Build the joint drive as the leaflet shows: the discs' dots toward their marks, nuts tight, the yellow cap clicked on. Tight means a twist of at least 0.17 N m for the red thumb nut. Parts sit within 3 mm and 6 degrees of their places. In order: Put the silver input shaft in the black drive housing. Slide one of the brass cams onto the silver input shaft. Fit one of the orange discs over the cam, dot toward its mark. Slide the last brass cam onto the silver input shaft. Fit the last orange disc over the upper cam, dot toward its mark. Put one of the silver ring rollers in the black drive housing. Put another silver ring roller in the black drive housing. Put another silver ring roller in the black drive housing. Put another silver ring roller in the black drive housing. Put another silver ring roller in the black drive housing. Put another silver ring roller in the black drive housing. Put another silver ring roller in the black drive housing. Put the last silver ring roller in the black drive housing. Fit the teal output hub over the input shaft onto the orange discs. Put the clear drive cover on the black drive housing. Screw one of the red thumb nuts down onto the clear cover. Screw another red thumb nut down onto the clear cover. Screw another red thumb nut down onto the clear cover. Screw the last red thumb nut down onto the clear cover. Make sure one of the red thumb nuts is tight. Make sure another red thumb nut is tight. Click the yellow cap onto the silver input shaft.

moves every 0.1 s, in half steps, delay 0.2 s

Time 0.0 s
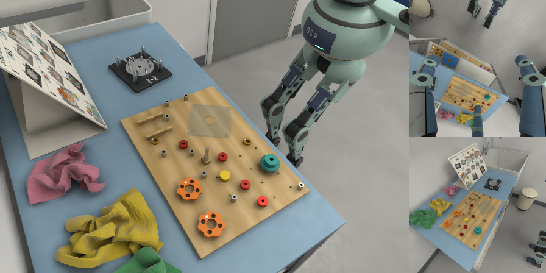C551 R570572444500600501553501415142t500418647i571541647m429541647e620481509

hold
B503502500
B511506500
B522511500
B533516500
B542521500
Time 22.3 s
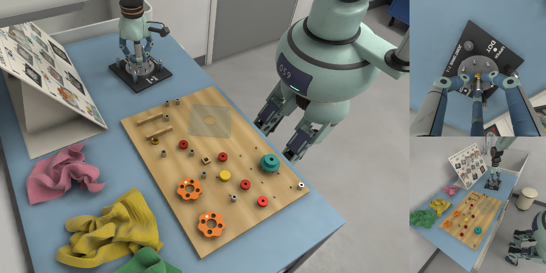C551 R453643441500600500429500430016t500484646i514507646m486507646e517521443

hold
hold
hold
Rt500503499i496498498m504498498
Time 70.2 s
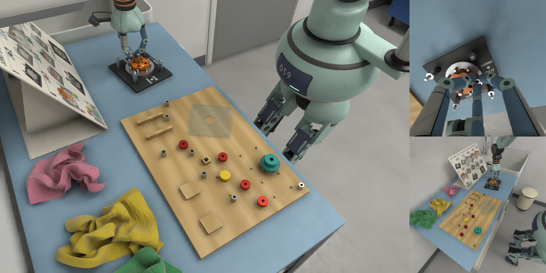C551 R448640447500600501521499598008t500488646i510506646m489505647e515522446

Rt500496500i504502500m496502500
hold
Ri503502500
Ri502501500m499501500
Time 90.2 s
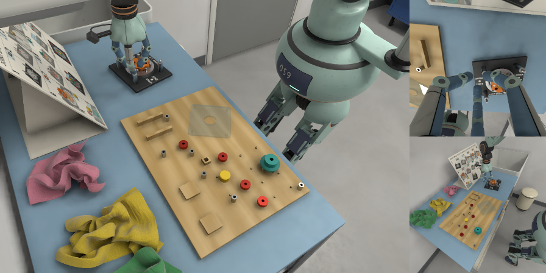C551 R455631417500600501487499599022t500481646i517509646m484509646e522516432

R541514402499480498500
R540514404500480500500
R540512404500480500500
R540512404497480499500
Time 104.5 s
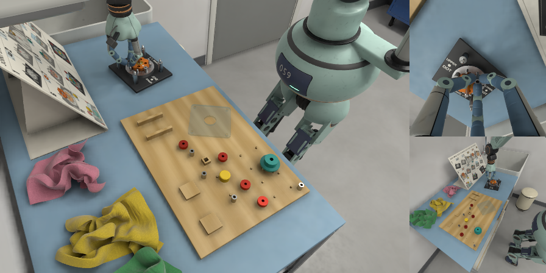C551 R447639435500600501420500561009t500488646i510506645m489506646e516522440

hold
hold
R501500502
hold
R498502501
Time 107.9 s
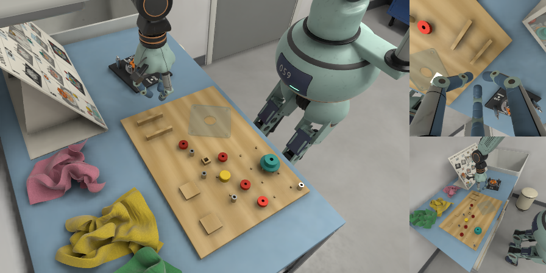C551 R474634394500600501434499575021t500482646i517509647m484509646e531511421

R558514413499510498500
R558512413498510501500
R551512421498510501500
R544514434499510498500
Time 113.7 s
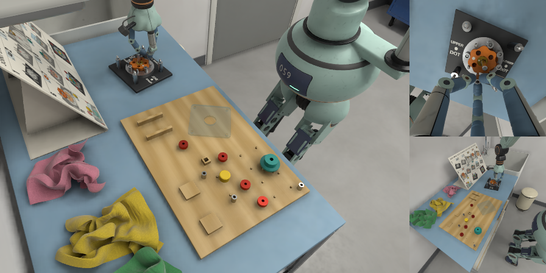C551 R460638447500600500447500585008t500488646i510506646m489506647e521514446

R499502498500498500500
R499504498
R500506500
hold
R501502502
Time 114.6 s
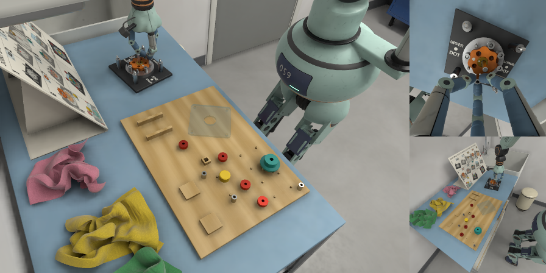C551 R460639446500600500446500584008t500488646i510506646m489506647e521514446

R502502499
R502504499
R500504500
hold
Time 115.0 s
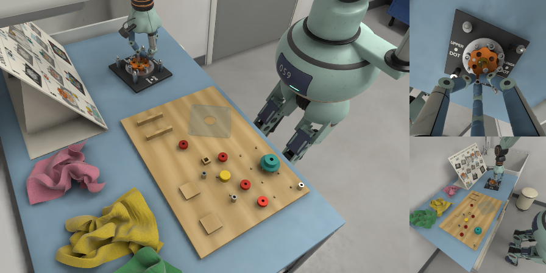C551 R460640446500600500446500584008t500488646i510506646m489506647e521515446

hold
R500502500
hold
R500500500
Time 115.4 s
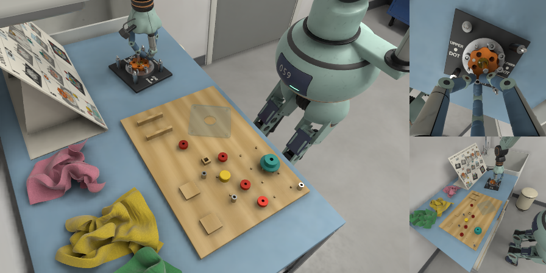C551 R460640446500600500446500584008t500488646i510506646m489506647e521515446

hold
Rt500501499i498498499m503498498
R500502500t500501500i499500500m501500500
Rt500498500i502501500m498501500
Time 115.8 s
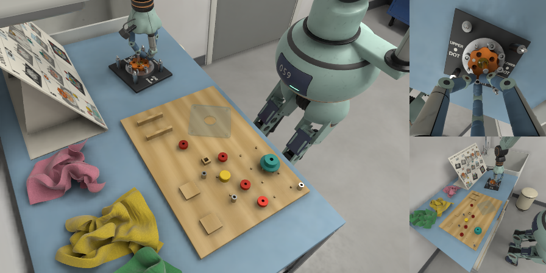C551 R460640446500600500446500584008t500488646i510506646m489506647e521515446

Rt500497500i503502500m497502500
hold
Rt500498500m498501500
Ri502501500
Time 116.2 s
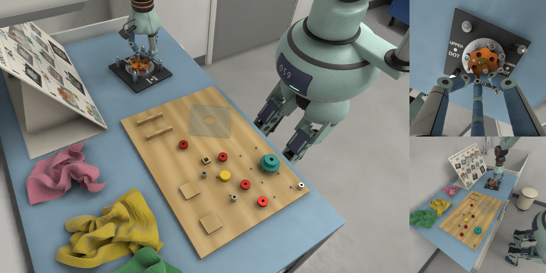C551 R460640446500600500446500584013t500485646i512507646m487508646e520515446

R500492500t500497500i503502500m497501500
R500476500
R503460496m498501500
R506446490
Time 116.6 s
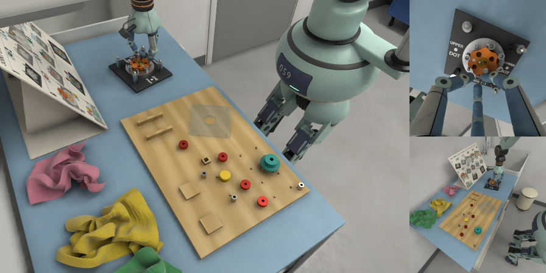C551 R460639446500600500446500584018t500483646i515508646m485509647e521515446

R515454469t500499500
R527476439
R534496414
R540506404
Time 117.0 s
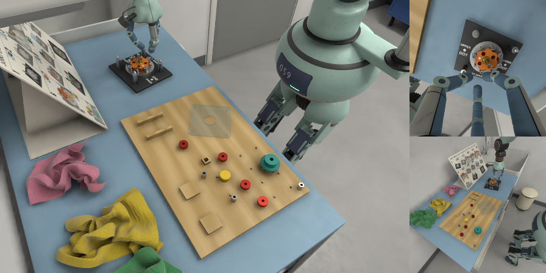C551 R462630442500600500446500584021t500481646i516509646m484509647e526509444

R542510403
R543512405
R542512403
R540510404
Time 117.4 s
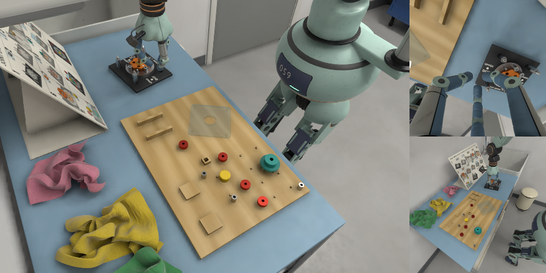C551 R471631421500600501446499584022t500481646i516509646m484509647e530507435

R540510404
R542510403
R542510403
R540510404
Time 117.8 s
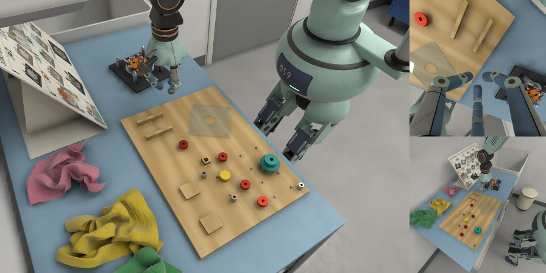C551 R480633400500600501446499584022t500481646i516509646m484509647e534507426

R541510406499502498500
R541510406
R542512403
R542512403
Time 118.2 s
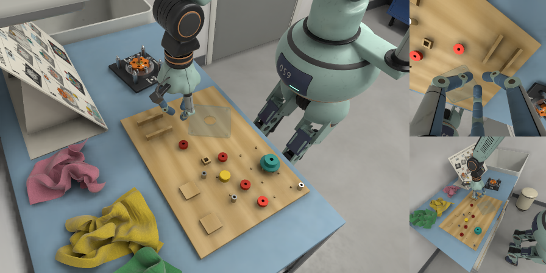C551 R489635379500600501447499585022t500481646i516509646m484509647e537509415

R543510405
R539508407
R535510416
R530512428
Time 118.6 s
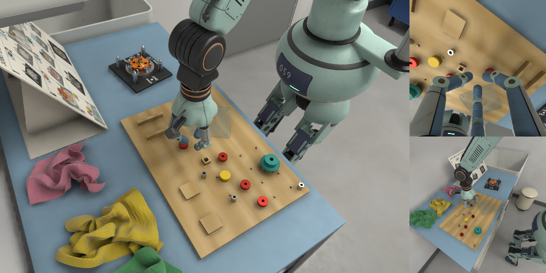C551 R498638359500600501447499585022t500481646i516509646m484509647e540514405

R520514449
R513516473
R505512488
R501508497
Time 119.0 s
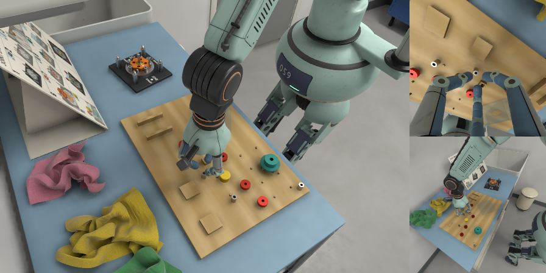C551 R503641345500600501447499585022t500481646i516509646m484509647e543519396

hold
hold
hold
R500510500
R500520500
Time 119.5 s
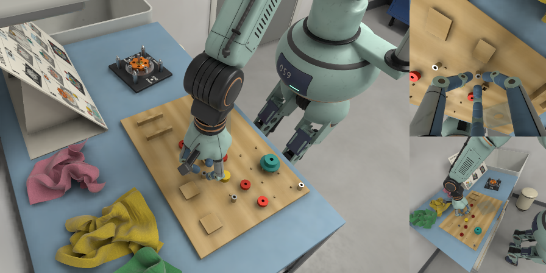C551 R504642344500600501447499585022t500481646i516509646m484509647e543521395

R498522501
R498516501
R501510502
hold
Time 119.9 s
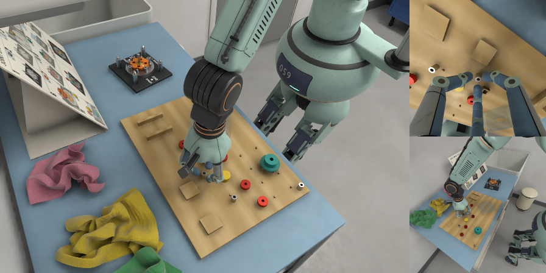C551 R504645344500600501447499585022t500481646i516509646m484509647e542523394

hold
hold
Rt500504500i496498500m504498500
hold
Rt500504500m504498500
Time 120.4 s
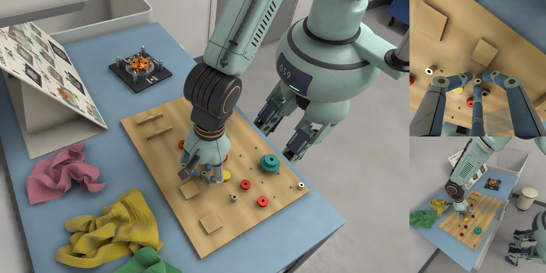C551 R504646344500600501447499585022t500481646i516509646m484509647e542523394

Rt500504500i496498500m505497500
Rt500504500i497498500
Rt500501500i499499500m502499499
Rt500503498i496497497m505497497
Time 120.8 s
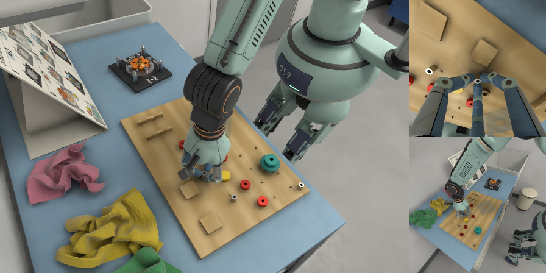C551 R504646344500600501447499585011t500486646i512507646m489507647e542523394

hold
Rt500504499i495497498
Rt500504499
hold
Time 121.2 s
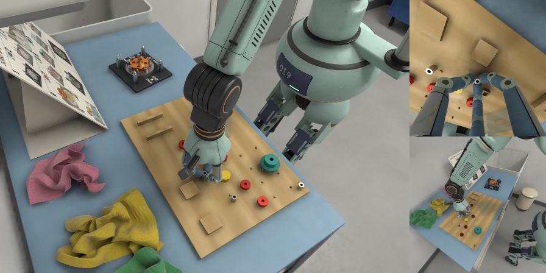C551 R504646344500600501447499585009t500487646i511506646m490506646e542523394

Ri495498498
hold
R498492501
R499476503
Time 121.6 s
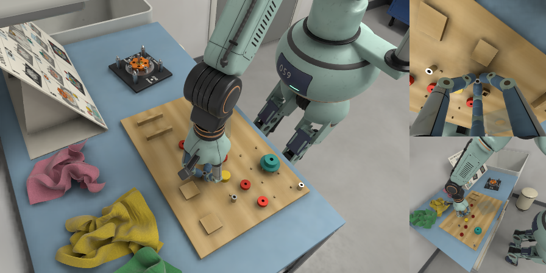C551 R504646344500600501447499585008t500487646i511506646m490506646e542523394

R490466519
R476464544
R461470568500502500500
R451480582
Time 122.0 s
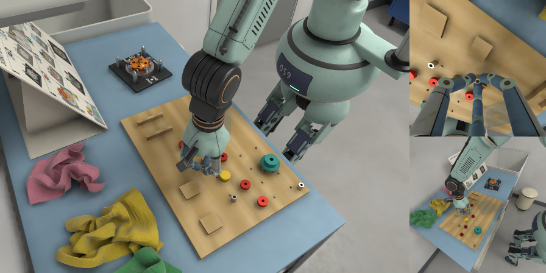C551 R502641347500600501447499585008t500487646i510506646m490506646e542520396

R447488589500502500500
R448490590500504500500
R448488590
R449490592503502501500
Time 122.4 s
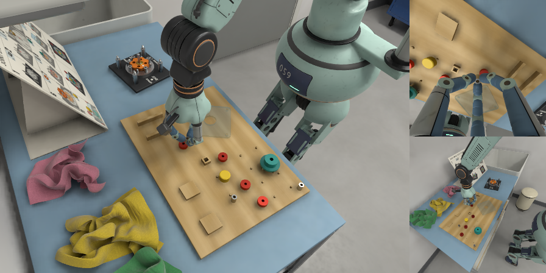C551 R492637365500600500448500586008t500488646i510506646m490506646e539514406

R448490590503502501500
R448490590
R448490590500502500500
R448490590500504500500
